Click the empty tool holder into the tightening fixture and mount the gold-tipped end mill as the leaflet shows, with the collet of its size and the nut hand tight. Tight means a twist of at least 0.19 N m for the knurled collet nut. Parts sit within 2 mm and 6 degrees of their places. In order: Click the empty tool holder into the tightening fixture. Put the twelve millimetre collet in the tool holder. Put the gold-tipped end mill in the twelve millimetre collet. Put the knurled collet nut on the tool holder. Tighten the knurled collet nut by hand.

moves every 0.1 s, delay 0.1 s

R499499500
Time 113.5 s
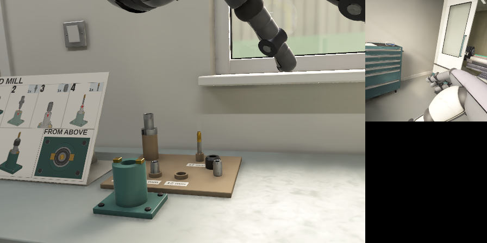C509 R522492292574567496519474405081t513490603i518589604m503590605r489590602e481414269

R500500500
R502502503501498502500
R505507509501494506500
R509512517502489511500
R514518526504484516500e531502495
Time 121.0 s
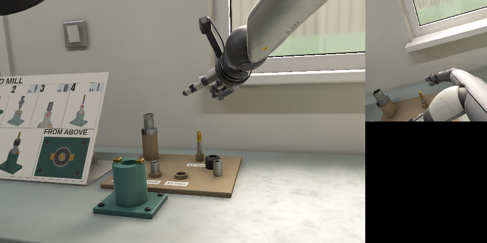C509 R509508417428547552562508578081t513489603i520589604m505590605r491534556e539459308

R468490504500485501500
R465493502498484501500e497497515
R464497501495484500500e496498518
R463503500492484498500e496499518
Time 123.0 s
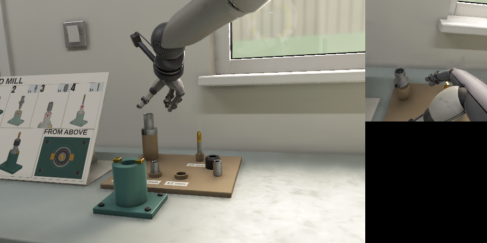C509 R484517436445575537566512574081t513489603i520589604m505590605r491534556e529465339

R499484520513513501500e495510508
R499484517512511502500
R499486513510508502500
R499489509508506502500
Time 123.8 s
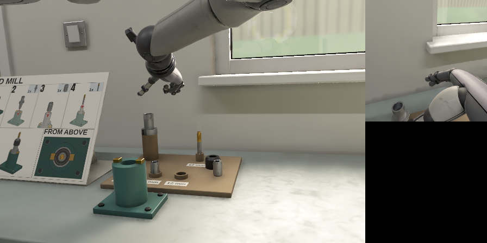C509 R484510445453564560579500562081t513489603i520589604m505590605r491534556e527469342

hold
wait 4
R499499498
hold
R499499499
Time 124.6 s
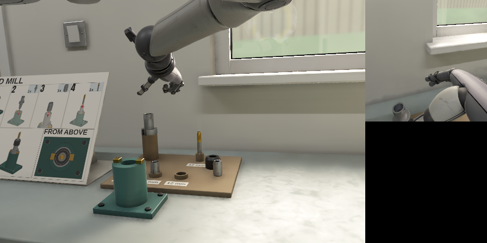C509 R484509445453564560579500562081t513489603i520589604m505590605r491534556e527469342

hold
hold
R497503501500501500500t500508501i500489501m500492500
R495509504500503500500t500512501i500485501m500488500
R491520509500507500500t500512501i500487500m500488500
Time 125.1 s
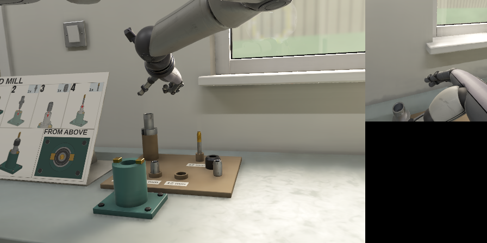C509 R483510446453564561579500561072t513496604i520579606m505583605r491534556e526469343

R487529514500510500500t500512500i500490500m500488500
R484538519500513500500t500505500i500495500m500490500
R481542521500514500500t500505500i500496500m500495500
R482540522500512500500t500504500
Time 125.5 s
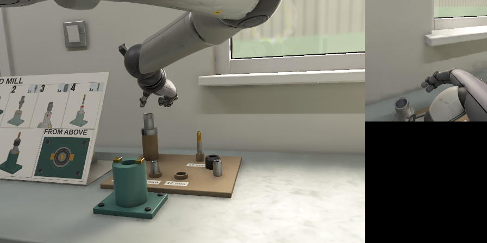C509 R480521451461564566586500551051t513506605i520570605m505570605r491534556e519475352

R483534521500509500500t501518498i500492499m500493498r500500498
R487525518t500504500i500498500m500497500r501500500
R490517514t500498500i500501500m500500501r500500501
R494510508m500503501r500500501
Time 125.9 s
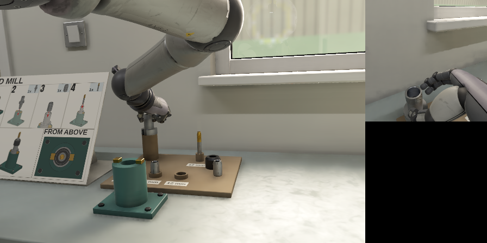C509 R476531458466564569590501544040t513514604i520566605m505567605r492534555e509480358

R496504504i500502500
hold
hold
R499499499
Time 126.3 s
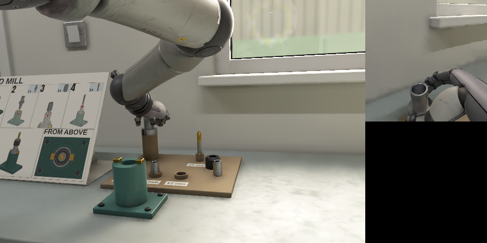C509 R475532459466564569590500544046t513510604i520568605m505569605r492534556e508481359

hold
Rt500505500i500496500m500496500
R500499500t500506500i500495500m500495500
R501500501i500495500m500495500
Rt500504500i500495500m500495500
Rt500504500i500495500m500495500
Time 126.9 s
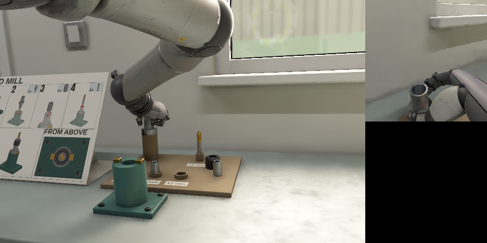C509 R475532459466564569590500544035t513516604i520562605m505563605r492534556e508481359

Rt500504500i500496500m500495500
Rt500504500i500496500m500495500
Rt500504500i500496500m500495500
Rt500504500i500496500m500495500
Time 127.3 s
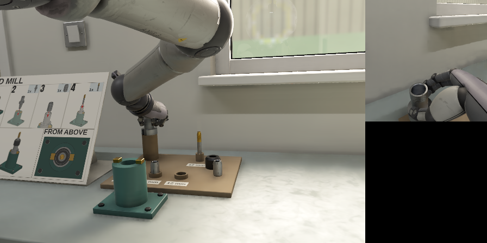C509 R475532459466564569590500544025t513520605i520557605m505557606r492534556e508481359

Rt500499500i500495500m500499500
Rt500506499i500498500m500497499
Rt501516496i499494498m500493497r500500498
R499498499t502525492i498490497m499488495
R499492499t502526491i498489496m499488495r500500497
R499483499t503526491i499488496m499486495
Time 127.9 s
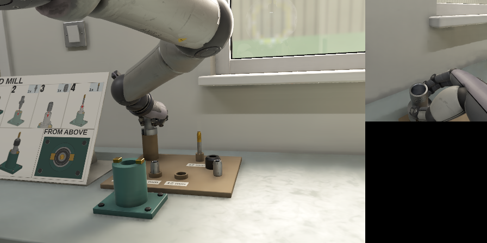C509 R475532459466564569590500544022t513522604i520555605m505556605r492534554e508481359

R499469499r500500498e506489498
R499457498i499488496r500500498
R499449498r500500498
R499447497500499500500
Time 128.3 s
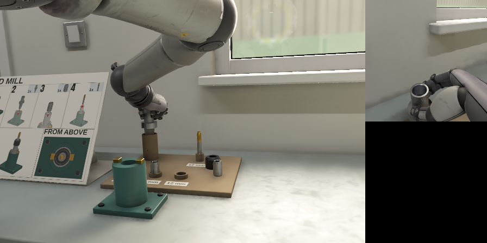C509 R476524459466564569590501544021t512522604i520555605m505556606r492534551e510477358

R500447494500496500500r500500498
R499451488500491500500
R500463481501485500500
R500477475501479500500r500501498
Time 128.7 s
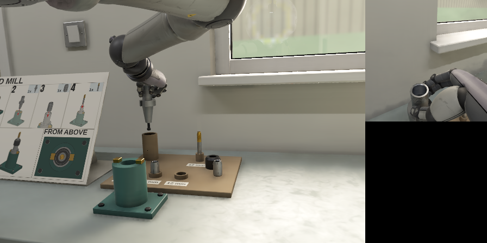C509 R475508458463564567587501549021t512522605i520555605m505556606r492534549e515469355

R501489471500476500500
R501495470500475500500
R500496469500474500500
R500497469501474500500t505526490m500487494r500501499
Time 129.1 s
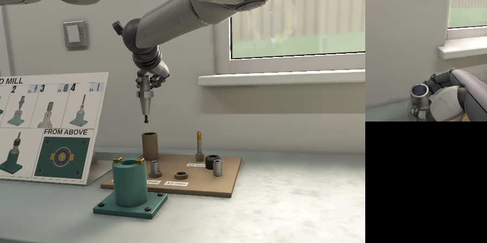C509 R475505449447565555573501569021t512522605i520555605m505556606r492535547e524467345

R500497469501474500500
R500497470500474500500
R500498470500474500500
R500497470500474500500e512491479
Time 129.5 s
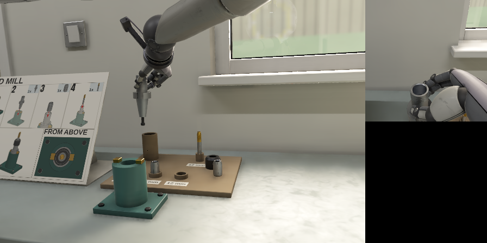C509 R475505440435565540553500585021t513522604i520555605m505556606r492536547e529465339

R500497470501474501500
R500497471501475501500
R500496471501475501500
R499496471501474500500
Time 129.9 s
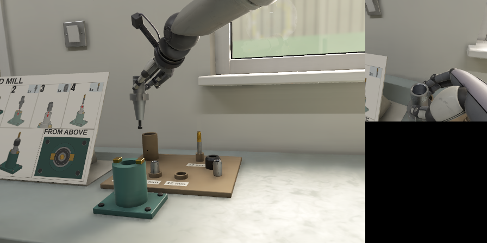C509 R475505429426565518524501597021t513522604i520555605m506556606r492536547e534465331

R498496470501473500500
R498496470501473501500
R498496470501473501500
R498497470500473501500
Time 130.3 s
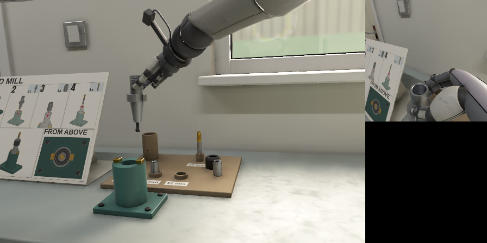C509 R475505419424565497496500600021t513522604i520555605m506556606r492536547e535471327

R498497470500473501500
R498498470500473500500
R498497470500473500500
R497498470500473500500
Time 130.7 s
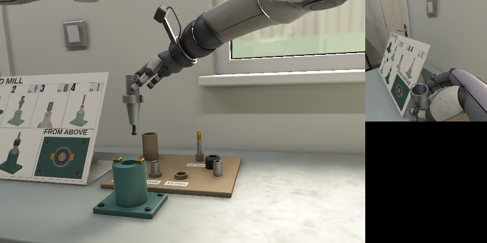C509 R474505409428564475468500595021t513522604i520555605m506556606r492536547e535472328

R497498470500474500500
R497499470500474500500
R497502469500476500500e498506503
R497507468500478500500
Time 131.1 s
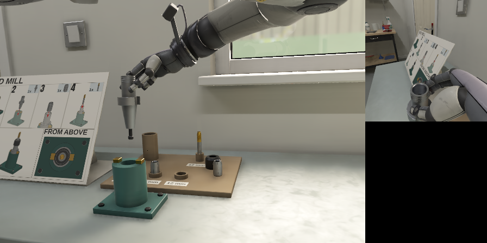C509 R474505400438564456442500582021t513522604i520555605m506556606r492536547e534473329

R498511472500484500500
R498512478500490500500
R499509486
hold
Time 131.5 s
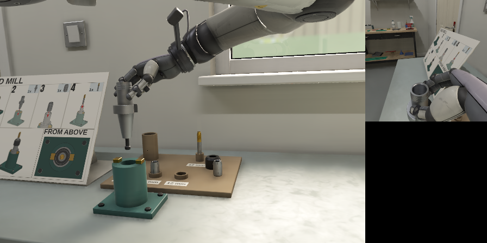C509 R473508391446564446429500571021t513522604i520555605m506556606r492536547e535475328

hold
hold
hold
R498503499
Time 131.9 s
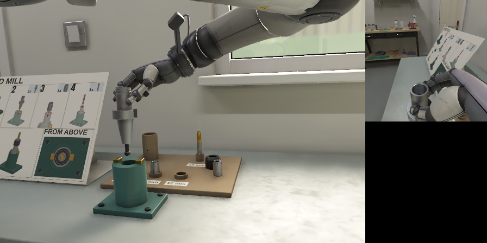C509 R474510390446564445428500570021t513522604i520555605m506556606r492536547e535475328

R498510499
R498521500
R498530500
R498536500
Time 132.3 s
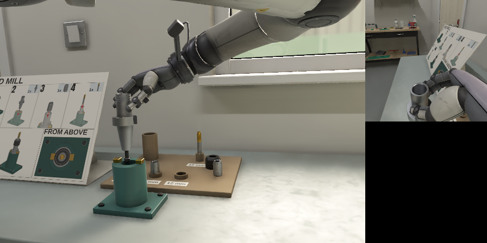C509 R473515390446564445428500570021t513522604i520555605m506556606r492536547e534477329

R498537500
R498531499
R499525499
R499519499
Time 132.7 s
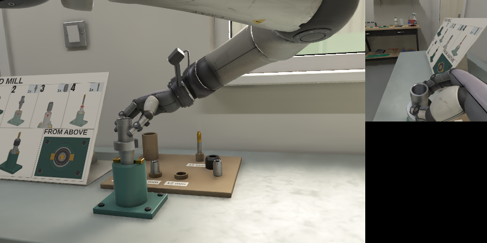C509 R473526390446564445428500570021t513522604i520555605m506556606r492536547e533480330

R499515499
R499512499
R499510499
R499507499
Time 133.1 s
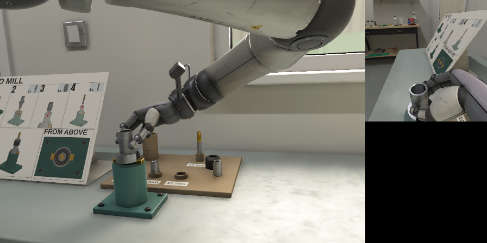C509 R473531390446564445429500570021t513522604i520555605m506555605r492536547e533482331

R498503499
Rt502526491
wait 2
R498505499
R498508499
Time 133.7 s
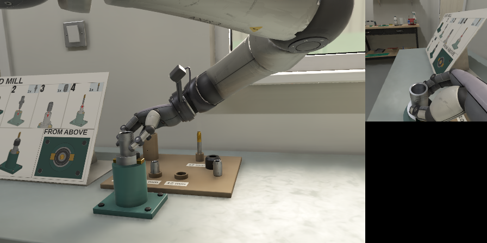C509 R473531390446564445428499570021t514521604i520555605m506555605r492536547e533482331

R498511499
R498513498
R498513498
hold
